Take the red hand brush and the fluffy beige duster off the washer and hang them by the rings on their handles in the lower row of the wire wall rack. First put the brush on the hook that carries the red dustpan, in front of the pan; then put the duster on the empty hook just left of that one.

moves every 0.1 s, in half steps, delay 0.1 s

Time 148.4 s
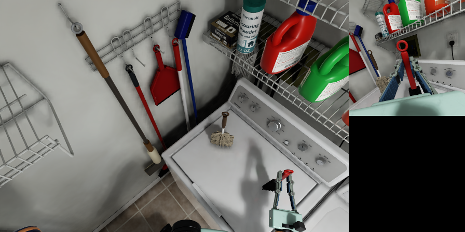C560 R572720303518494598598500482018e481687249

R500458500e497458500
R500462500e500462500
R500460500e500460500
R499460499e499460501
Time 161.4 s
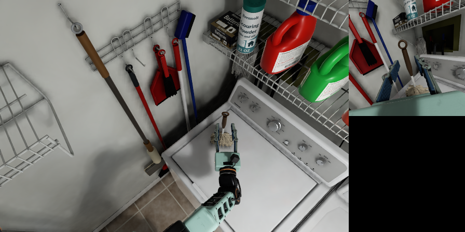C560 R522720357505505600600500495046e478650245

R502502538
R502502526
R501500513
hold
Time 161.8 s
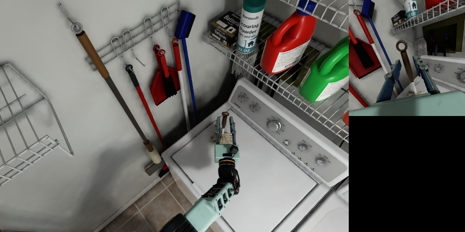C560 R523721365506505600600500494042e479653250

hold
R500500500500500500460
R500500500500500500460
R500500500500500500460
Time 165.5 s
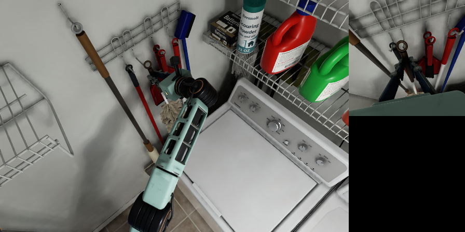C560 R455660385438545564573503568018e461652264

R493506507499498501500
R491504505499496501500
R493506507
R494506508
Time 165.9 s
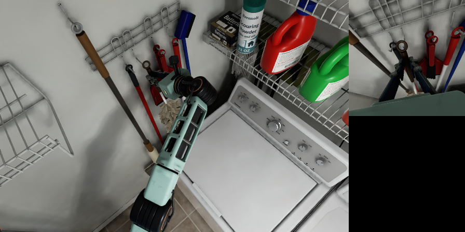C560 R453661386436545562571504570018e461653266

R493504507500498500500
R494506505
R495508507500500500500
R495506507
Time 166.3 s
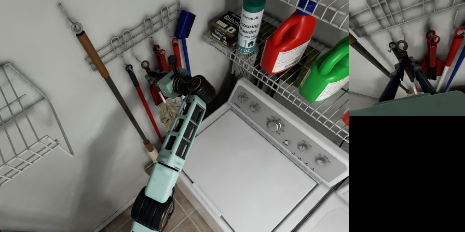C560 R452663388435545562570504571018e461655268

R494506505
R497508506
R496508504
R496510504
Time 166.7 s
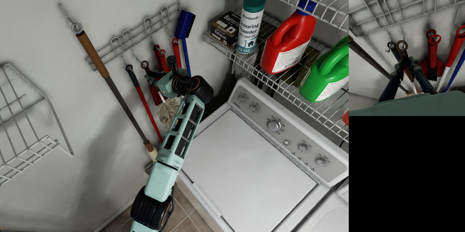C560 R451664389435545562571504571018e461655268

R496508504501500501500
R497508506504500504500
R495506507507500505500
R495504507508500506500
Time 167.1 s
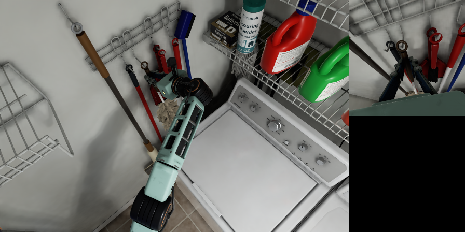C560 R450666391434542563570504571018e461655268

R494504505508502506500
R494504505510502508500
R493502507510500508500
R494504508510500508500
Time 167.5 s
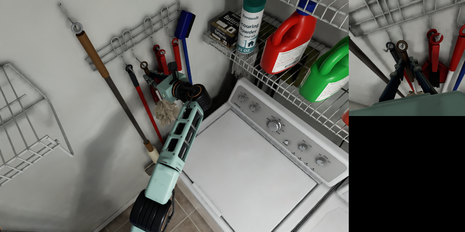C560 R448667392433533566571502571018e461653266

R495506510510500508500
R494502508511500509500
R494502508511500509500
R494504508510500508500
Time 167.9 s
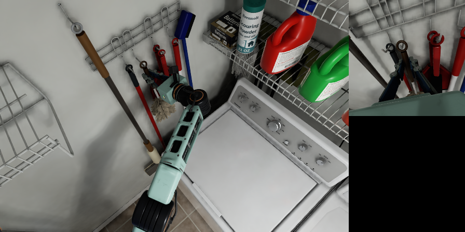C560 R447668394431524568571501571018e463653265

R493504507508500509500
R493502507508500509500
R494502508510500508500
R494504508510500508500
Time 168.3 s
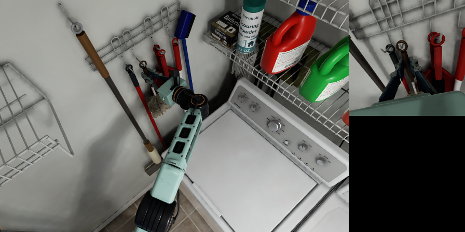C560 R445668396430514570570501571018e464654265

R495504507510500508500
R495506507508500506500e515508502
R497504506506500503500
R499502501503500503500
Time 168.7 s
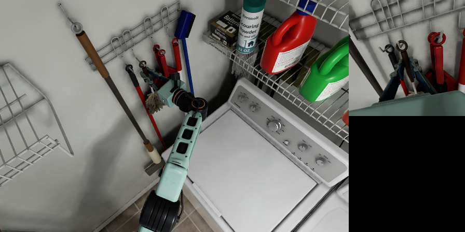C560 R444670398429506570570499571018e467655265

hold
hold
hold
R500498500500500500515
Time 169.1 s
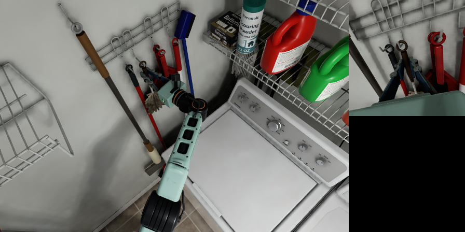C560 R444670398429505570570499571018e467655265

hold
hold
hold
R507502493
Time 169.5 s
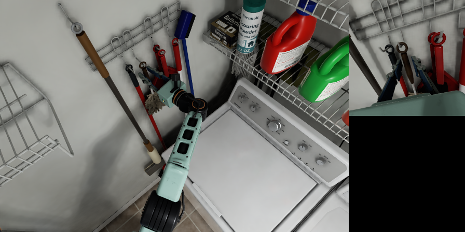C560 R444670398429505570570499571034e467655265

R518500481
R533498468
R545498457
R553500449500498500511
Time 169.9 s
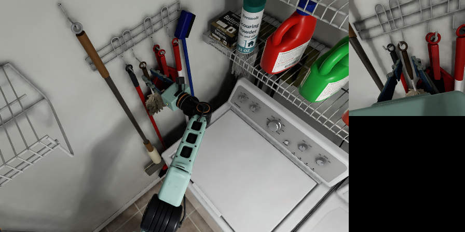C560 R449670393429505571571499571034e468654263

R558498442
R556498443500500500521
R551498449
R542500459500498500511
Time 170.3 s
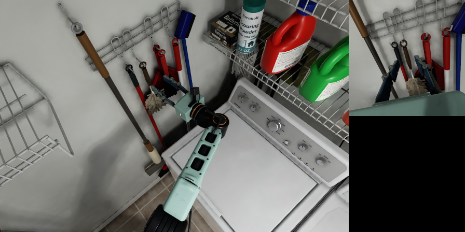C560 R462669380430505571571499571056e471651255

R531500472
R518500484
hold
R500500500
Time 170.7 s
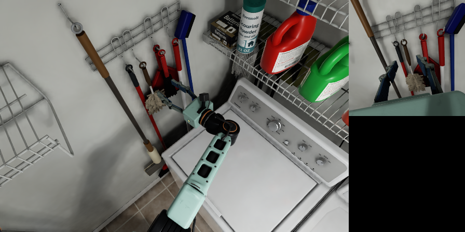C560 R467669375429505570570500571064e472650252

hold
hold
hold
hold
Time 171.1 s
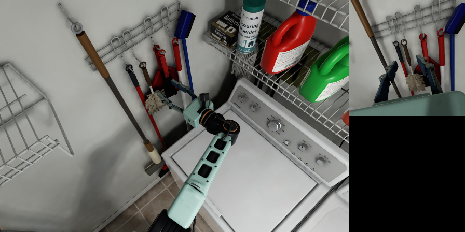C560 R467669375429505570570500571064e473650252

hold
hold
hold
hold
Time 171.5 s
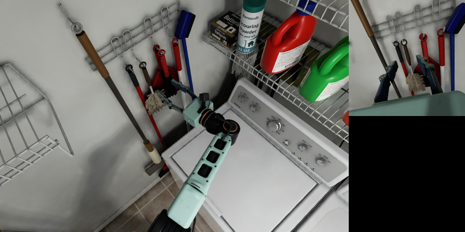C560 R467669375429505570570500571064e473650252

hold
hold
hold
hold
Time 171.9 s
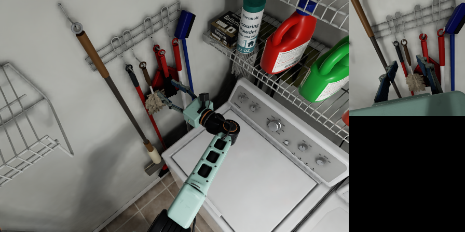C560 R467669375429505570570500571064e473650252

done
